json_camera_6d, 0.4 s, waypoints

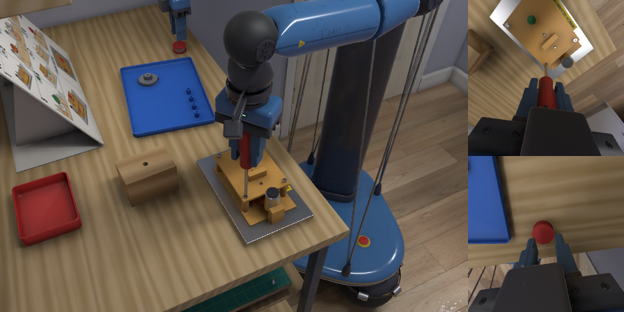R -157 -352 1277, 0 70 72, -45 -64 62, 30. L 22 -4 770, 0 70 71, 89 32 -31, 27. Base. Camera 723, 0 -70 -72
{"right": {"position": [-0.157, -0.352, 1.277], "rotation": [-0.894, 0.318, -0.315, -0.447, -0.642, 0.623], "gripper": 0.030}, "left": {"position": [0.022, -0.004, 0.770], "rotation": [0.449, -0.638, 0.626, 0.894, 0.322, -0.313], "gripper": 0.027}, "base": [0.000, 0.000, 0.000]}

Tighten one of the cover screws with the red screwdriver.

{"right": {"position": [-0.157, -0.352, 1.277], "rotation": [-0.888, 0.329, -0.323, -0.461, -0.633, 0.623], "gripper": 0.030}, "left": {"position": [0.022, -0.005, 0.769], "rotation": [0.343, -0.671, 0.657, 0.939, 0.246, -0.239], "gripper": 0.000}, "base": [0.000, 0.000, 0.001]}
